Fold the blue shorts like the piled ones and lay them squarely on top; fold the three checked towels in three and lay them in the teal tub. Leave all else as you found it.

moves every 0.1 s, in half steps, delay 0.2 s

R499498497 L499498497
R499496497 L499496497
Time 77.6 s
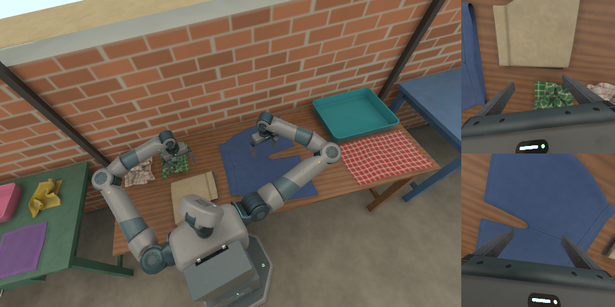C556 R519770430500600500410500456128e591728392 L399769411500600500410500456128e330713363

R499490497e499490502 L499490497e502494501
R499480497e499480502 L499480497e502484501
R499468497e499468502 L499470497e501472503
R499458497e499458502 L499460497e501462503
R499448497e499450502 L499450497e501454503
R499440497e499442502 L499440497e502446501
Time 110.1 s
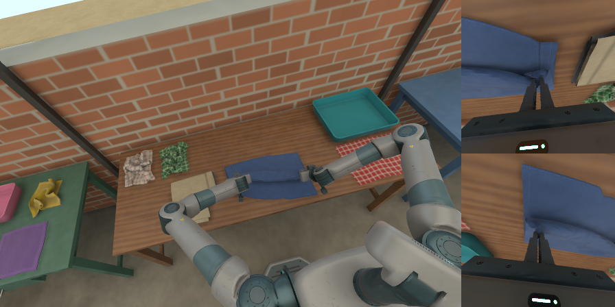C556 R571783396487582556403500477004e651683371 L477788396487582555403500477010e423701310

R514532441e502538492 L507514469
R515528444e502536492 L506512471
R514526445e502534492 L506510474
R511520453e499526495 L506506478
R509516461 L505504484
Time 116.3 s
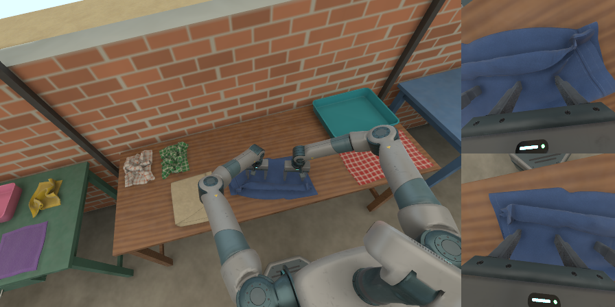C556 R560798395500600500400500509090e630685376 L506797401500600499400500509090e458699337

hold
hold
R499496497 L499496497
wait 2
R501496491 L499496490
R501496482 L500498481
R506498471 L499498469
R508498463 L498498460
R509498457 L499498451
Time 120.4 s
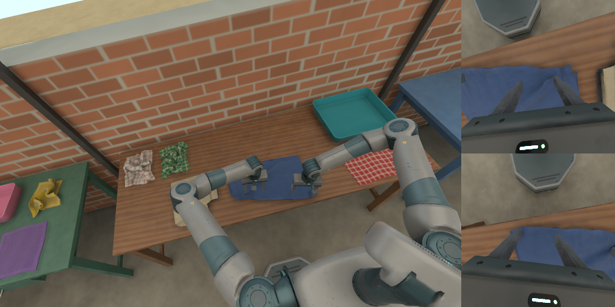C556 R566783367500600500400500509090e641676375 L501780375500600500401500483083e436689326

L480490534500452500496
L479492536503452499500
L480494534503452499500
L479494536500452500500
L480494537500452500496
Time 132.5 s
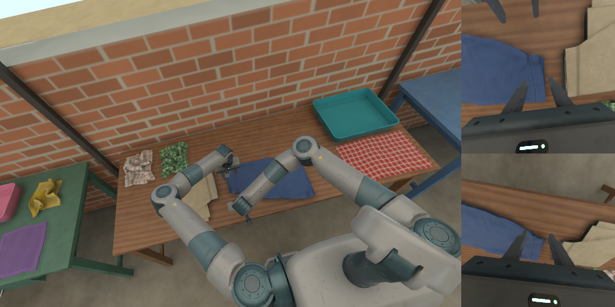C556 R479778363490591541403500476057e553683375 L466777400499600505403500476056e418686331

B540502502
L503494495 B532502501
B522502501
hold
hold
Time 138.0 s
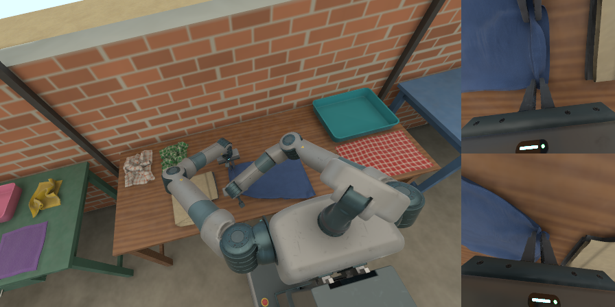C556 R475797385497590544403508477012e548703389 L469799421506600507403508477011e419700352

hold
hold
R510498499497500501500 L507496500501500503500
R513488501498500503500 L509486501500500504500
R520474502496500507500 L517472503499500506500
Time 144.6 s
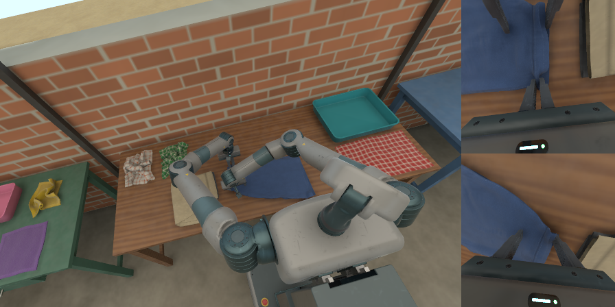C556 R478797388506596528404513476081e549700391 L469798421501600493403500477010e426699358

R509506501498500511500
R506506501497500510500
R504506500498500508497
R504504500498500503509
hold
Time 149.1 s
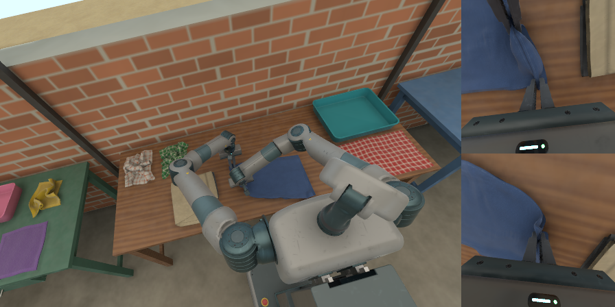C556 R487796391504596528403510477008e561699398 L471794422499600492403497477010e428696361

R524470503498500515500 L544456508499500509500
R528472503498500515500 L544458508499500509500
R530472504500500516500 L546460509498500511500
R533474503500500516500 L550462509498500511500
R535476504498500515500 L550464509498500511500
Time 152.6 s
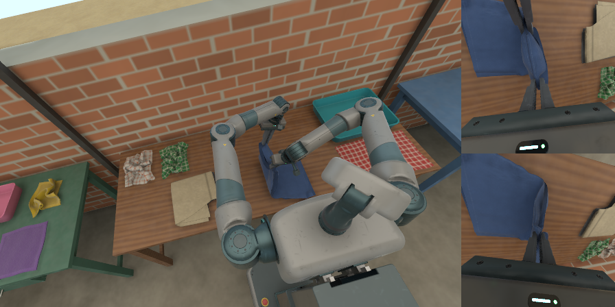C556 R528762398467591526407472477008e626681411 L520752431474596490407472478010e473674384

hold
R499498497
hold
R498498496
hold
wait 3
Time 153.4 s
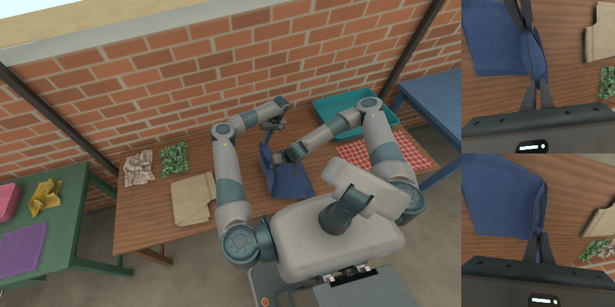C556 R528762398467591526407472477008e626681411 L520752431474596490406472478010e473674384

R498498496
R495498497 L497496498 B500499500
R493498496 L495496497 B500498500
R491498495 L490496497 B500497500
R490498494 L489498496 B500495500
R487498495e485496502 L487498495 B500494500
R485498494 L485498494 B500493500
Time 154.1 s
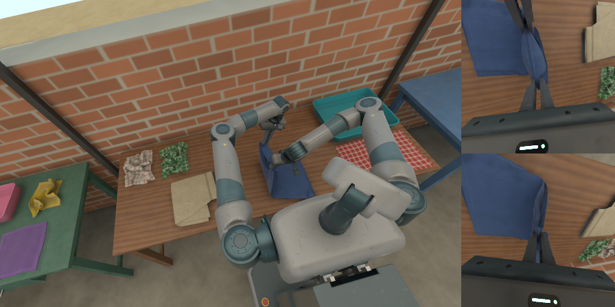C556 R527762398467591526407472477008e626681411 L520751431474596490406473478010e473674384

R482498494 L483498493 B500493499
R477498491 L476498493 B500492499
R475498492 L475496492 B500491500
R473498491 L473496491 B500489500
R473498491 L473496491 B500488500
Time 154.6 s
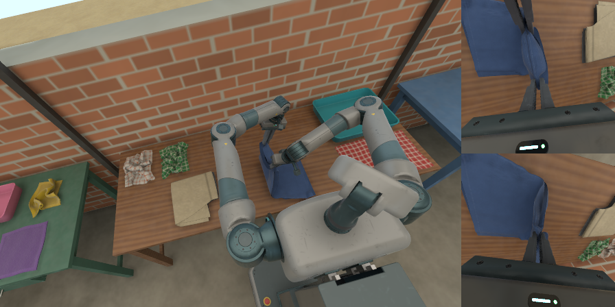C556 R528762398467591526407472478008e626681413 L521752431474596490406472478010e473673384

R471498490 L470498492 B500488500
R469498489 L468498491 B500488500
R465498489 L464498490 B500487499
R462498489 L462496489 B500485499
R462498489 L462496489 B500485500
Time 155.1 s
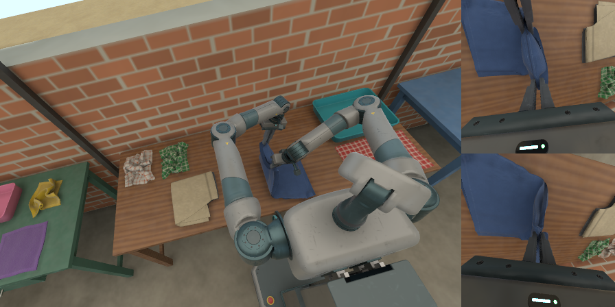C556 R528762398467591526407472478008e625682415 L521752431474596490406473478010e473673384

R462498486 L462496489 B500484500
R460498488 L460498488 B500484499
R457498486 L459498487 B500483499
R457498486 L459498487 B500483500
R457498486 L456498488 B500482500
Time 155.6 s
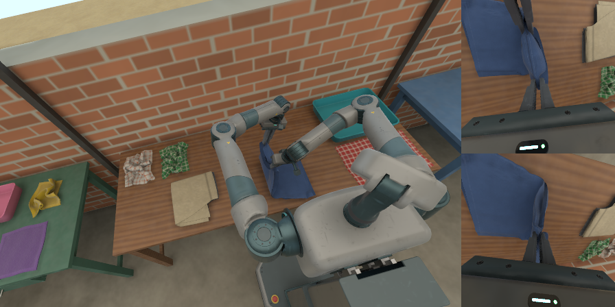C556 R528762398467591526406472478008e625683417 L521751431474596490406473478010e474672384

R457498486 L456498488 B500482499
R457498486 L454498487 B500482499
R454498487e454502496 L456496488 B500482499
R454498487e454498496 L454496487 B501482500
R454498487 L454496487 B501482500
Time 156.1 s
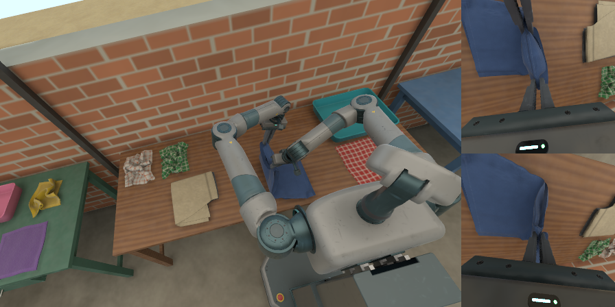C556 R529762398467591526406472478008e624684418 L521752431474596490406473478010e475672383

R454498487 L453498489 B500482500
R454498487 L454498487 B500482499
R455498485 L457496486 B500482499
R457498486 L457496486 B500482499
R459498487 L456498488499498502500 B500482500
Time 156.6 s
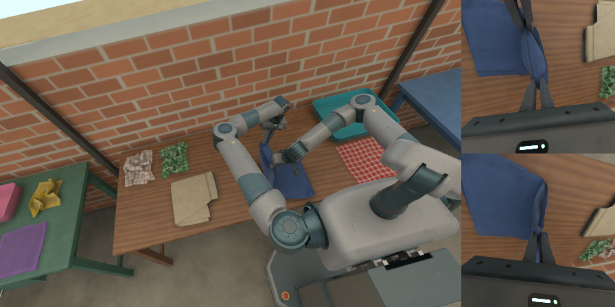C556 R528762398467591526406473478008e624683419 L521751432474596490406473478010e476671382

R459498487 L458498489 B500483500
R459498487 L458498489 B500484499
R460498488 L460498488 B500484499
R462498486 L462496489 B500484499
R465498489 L464496490 B500485500
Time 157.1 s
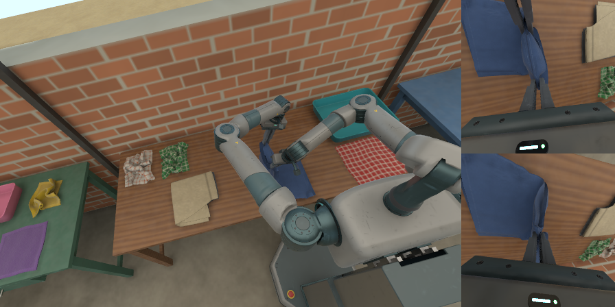C556 R528762398467591526406473478008e624684419 L521752432474596490407472478010e478671380

R465498489 L467496490 B500486500
R467496490 L467496490 B500486500
R467498490 L468498491 B500487499
R473498491 L470496492 B500488499
R475498492 L475496492 B500489500
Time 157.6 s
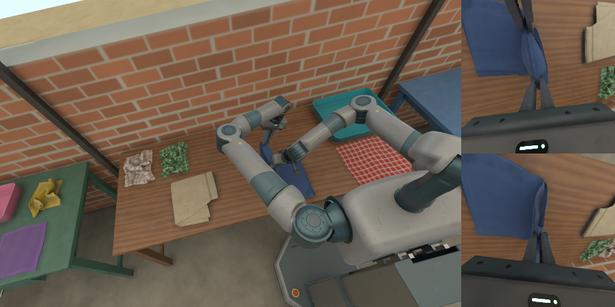C556 R528762398467591526406473478008e624685418 L521752431474596490406472478010e480671379

R475498492 L476496493 B500490500
R477496491 L478496494 B500491500
R480496491 L481498493 B500492500
R483498493 L482498494 B500492500
R487498495 L487498495 B500493499
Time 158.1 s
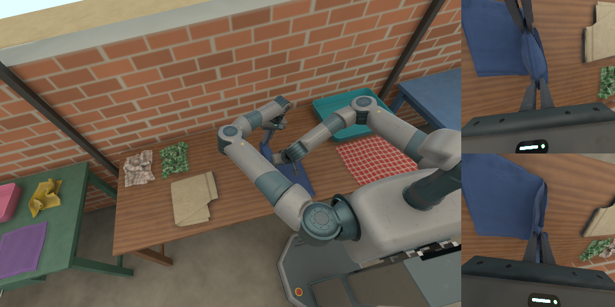C556 R528762398467591526406473478008e624685417 L521751431474596490406472478010e481670377

R489498496 L489496496 B500494500
R491496495 L491496495 B500496500
R491498495 L493496496 B500497500
L495496497
hold
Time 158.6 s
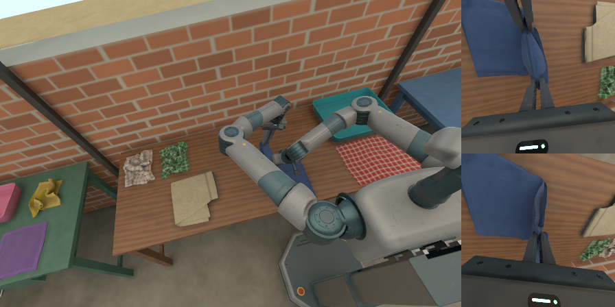C556 R528762398467591526406472479008e625685417 L521751431474596490406472478010e482670376

hold
hold
hold
R510502499498500503500 L510504499501500503500
R516510500499500506500 L519512500499500506500
R527518502498500511500 L531524502498500511500
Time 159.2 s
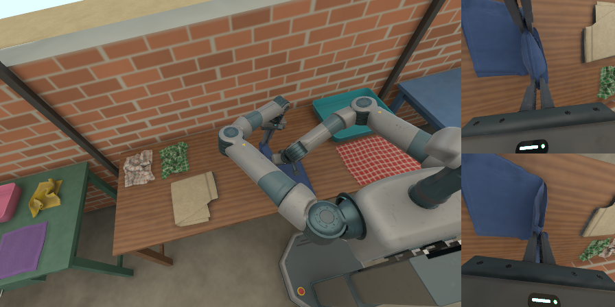C556 R527762398467591526406472479008e625685417 L520751431474596490406472478010e482670376

R535526504497500512500 L542532504499500513500
R542530504495498516500 L550538506498500515500
R546532504496498519500 L554542507497500517500
R548534505496498519500 L556544508497500517500
R550534506496500519500 L559544507499502518500
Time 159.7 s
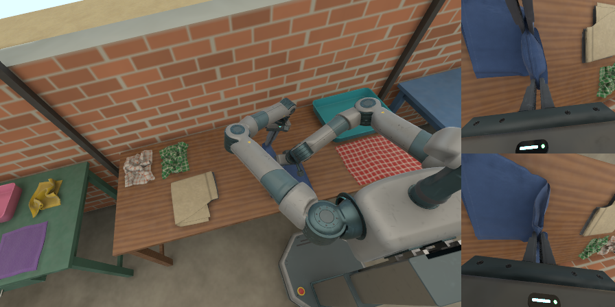C556 R533766399461589524409465479008e636692420 L527757432467594489409465478010e492674383

R548534505496500519500 L559544507499502518500
R548532505496500519500 L559544507499502518500
R548532505496500519500 L559544507499500518500
R550532506496498519500 L559542507499500518500
R550530506496498519500 L560542508499500518500
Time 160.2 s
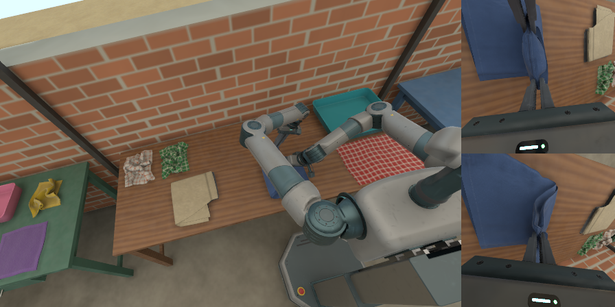C556 R542774401450584522414453480008e653701421 L538767434455588487414453480010e509681391

R550530506496498519500 L560540508499500518500
R548528505497500517500 L560542508499502518500
R548528505497500517500 L560540508498502515500
R548528505498500515500 L560540508498502515500
R547526507498500515500 L559538510498502515500
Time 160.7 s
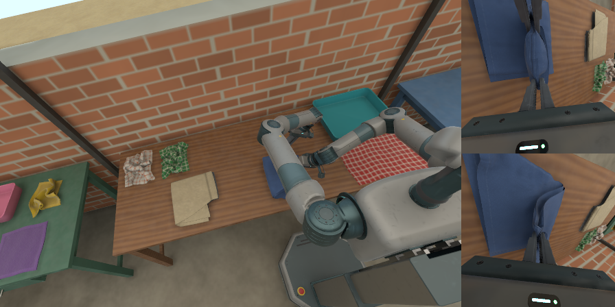C556 R552780402440577519420443481008e672710418 L550776436444582485421442481010e529689396

R547526507496500514500 L560540508498502515500
R548526505495500516500 L560538508499502513500
R545524506496500514500e583542458 L559538507499502513500
R544522505498500515500e580548452 L555532509500502512500
R535518504497500512500e567546454 L547528507500502512500
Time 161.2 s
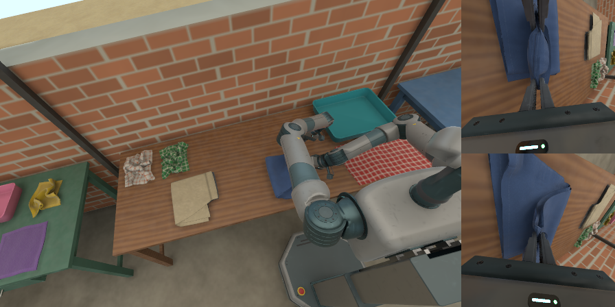C556 R562786404432571517427434483008e688717413 L562784439436575484427434483010e552698396

R528514503499500509500e552534463 L536520505
R516508500e530520476 L521512501501502505500
R507502500501500503500 L507504500
hold
hold
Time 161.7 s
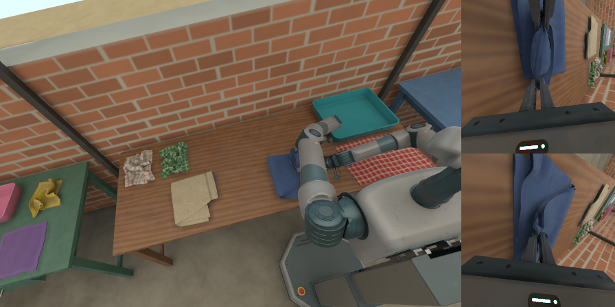C556 R568789405427567516431429483008e698724406 L571789440431571484431429484010e567704393

hold
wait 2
R498498496
L496498495
hold
hold
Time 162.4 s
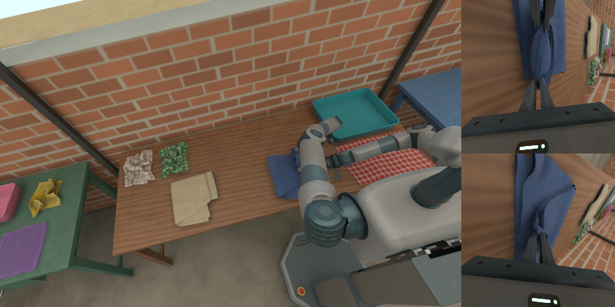C556 R568789405427567516431429484008e699724405 L571790440431571484431429484010e567704393

hold
hold
R495494497501500498510 L495494497500498500510
R493490496501500498515e494502503 L493492496500498500513
R498488496501500494500e491496507 L495490497500498496500
R507490500502500489500e494488510 L503490499501500494500
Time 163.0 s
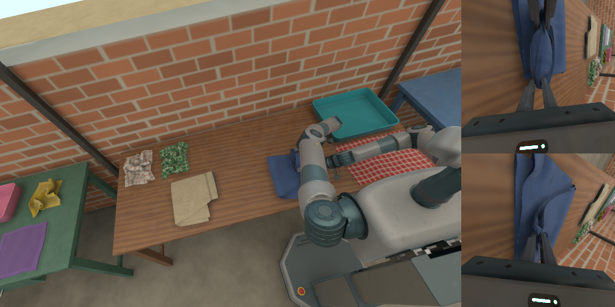C556 R568789405428567516431430483023e698724406 L570789440431570484432429483023e567703393

R526492504502498485500 L518490501502500489500
R543494507503498483503 L535492504504500486503
R561496511503498483500 L545494506505500484500
R568496510502498480505 L550492509505500484505
R570492511503498479500 L549490508504500481500
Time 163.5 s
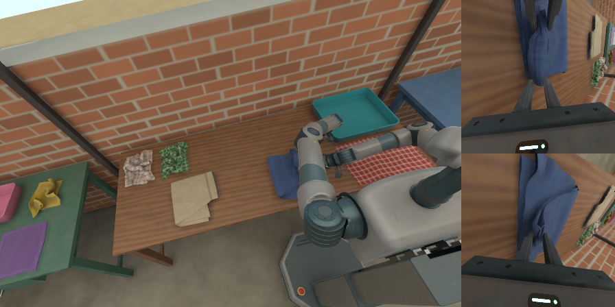C556 R575788407435574517424437482031e699720408 L575788441437576485426435482031e565701394

R567488509503498476505 L544486508504500477505
R565482508504500474500 L538480506505500475500
R561478506505500473505e507438527 L534476506506500474505
R550474502505500473500e494442529 L528474503506500474500
R539472497505498473505 L520472502506500474504
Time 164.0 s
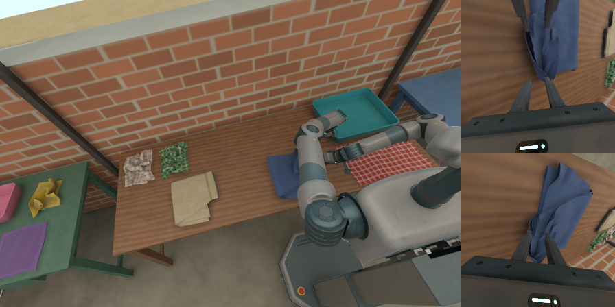C556 R587785409446582518416449480041e704710411 L584785443448585488418447480041e562697396

R522470490502498473500 L509468501505500475500
R511468486503498476504 L501468498505500475505
R503464479503500476500 L493464496504500477500
R499462474503500476505 L490460494506500478504
R496458467503500476500 L485458494505500480500
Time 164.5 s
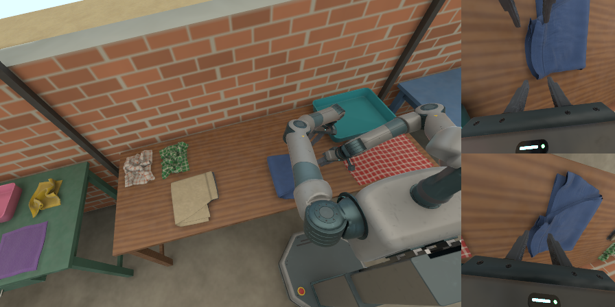C556 R593780408461590520409465478050e698700417 L586780444463593492410462478050e547691398

R494456464502500478503 L481456493505500480504
R491456460503498479500 L475456492503500479500
R489458459502498480500 L471456490503500479500
R486464464503498483500 L471462490503500483500
R488470470501500487500 L475468492503500488500
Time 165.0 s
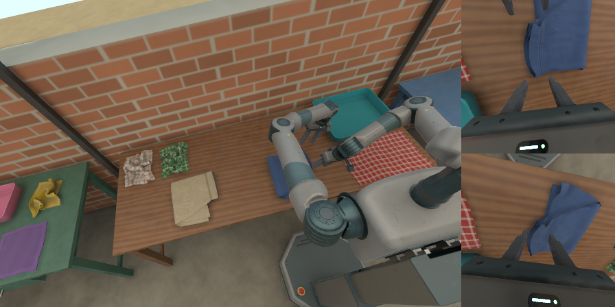C556 R592771401475594522405480477058e683694423 L582771443477597495405477478058e530686397

R492480479501500491500 L483480493
R495488488500500496503 L490488497500498496503
hold
hold
L499498497500500500500
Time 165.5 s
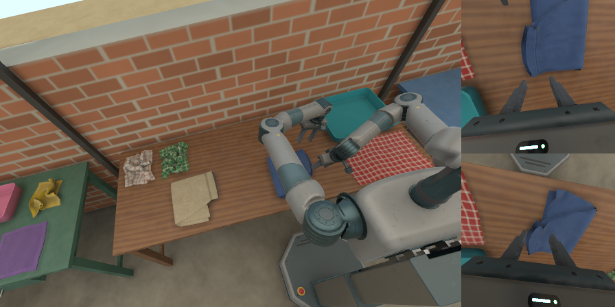C556 R590767397481596522404486477061e675691424 L579767442483598496404483477061e523684396

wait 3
B500501500
B500508500
B500521501
B499537501
B498550502
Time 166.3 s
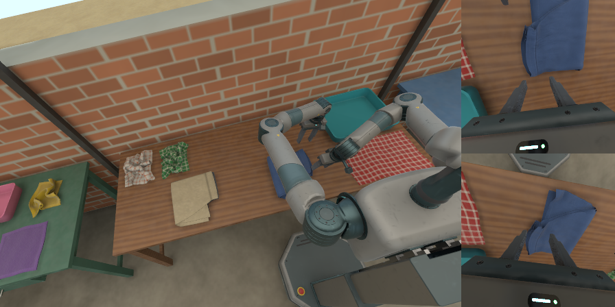C556 R589767397480596522404485477061e672691424 L578767442483598496404482477061e519684395

B498559502
B499563502
B499561502
L507500500 B499554502
B499544502
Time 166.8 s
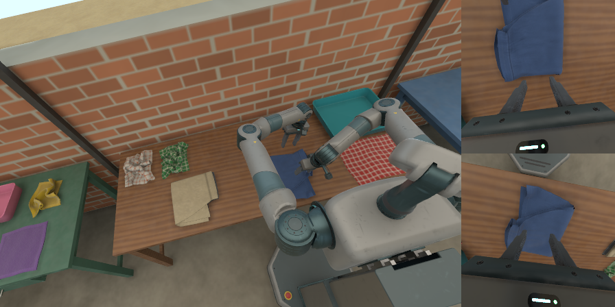C556 R560767389481596522404486476061e642691417 L548767434483599496404483476061e490684387

B499530501
B499515501
hold
hold
hold
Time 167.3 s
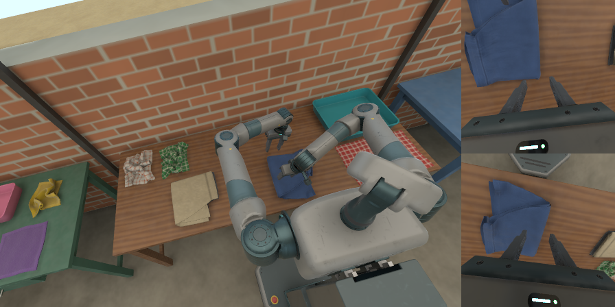C556 R543767385481596522404487475061e629691413 L531767430484599496404483476061e477684383

hold
hold
hold
hold
hold
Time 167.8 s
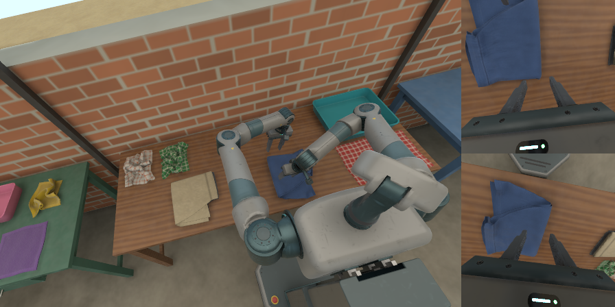C556 R544767385480596522404486475061e629691413 L532767430483598496405483476061e477684383

R497506494500502496500 L499506497500500496500
R493514489501502491504 L498514496502502492504
R485526482499504486500 L495526497503504483500
R483534478498504480507 L493536496505506480508
R482544475498506476500 L493546496506506474500
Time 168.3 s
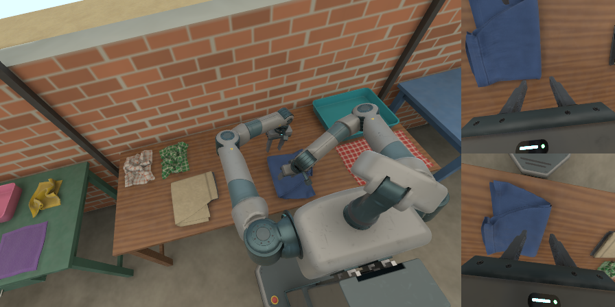C556 R544769384483596522404488476065e624693413 L533769430486599496404485476061e474686382

R484548476497506473504 L496550495507506472512
R485552477498508471500 L498554496506506471500
R488554481498508471503 L499554497506508471503
R493556484499508474500 L499556497506508471500
R496556491500506477500 L499558497506506474500
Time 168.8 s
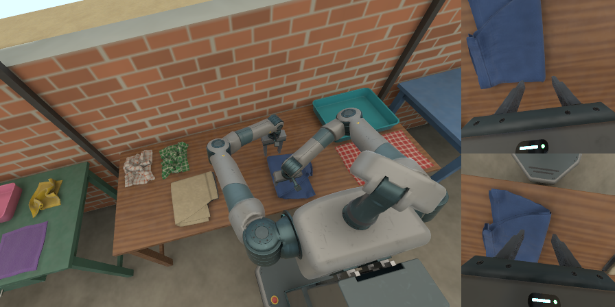C556 R540778380501598521402505480076e607698411 L532779430504600500402504480076e464694376

R500558496500504484500 L501558498504504481500
R504560498 L504558498
R505558499 L505558499
R507552500 L507552500
R507544500 L505544499
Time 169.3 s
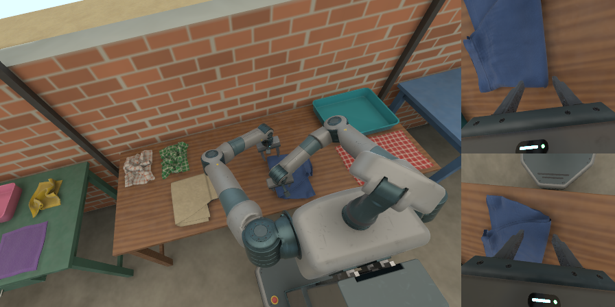C556 R540790379515597520403518484076e600704407 L531791430518598503403518484076e460704371

R504534500 L505532499
L503520499
hold
L501508498
R501508498498500499500
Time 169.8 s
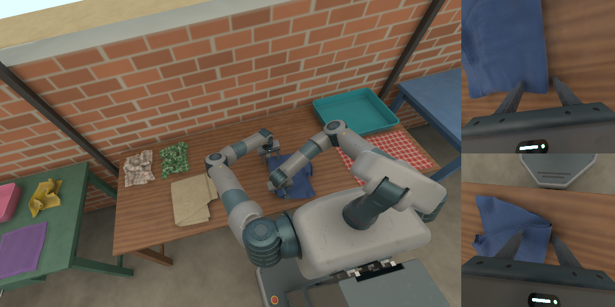C556 R540797379514597521403518484076e601708406 L532798430517598503403518484076e462707371

hold
hold
hold
hold
hold
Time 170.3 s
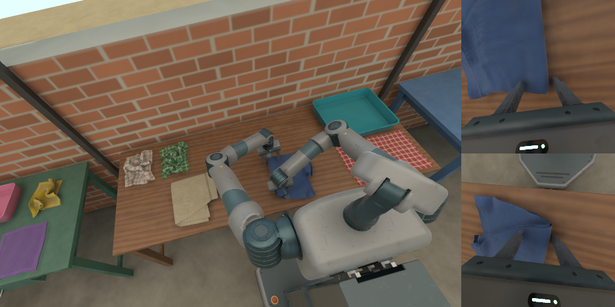C556 R540797379513597520403517484076e601708406 L532798430516599503403517484076e463707371

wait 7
R503506499500500496496 L503506499500500496495
R505506499501500494500 L505506499501500494500
R507504500502500489495 L507506500502500489492
R510506499 L510506499502500489500
R513506501502500489495 L512506500502500489494
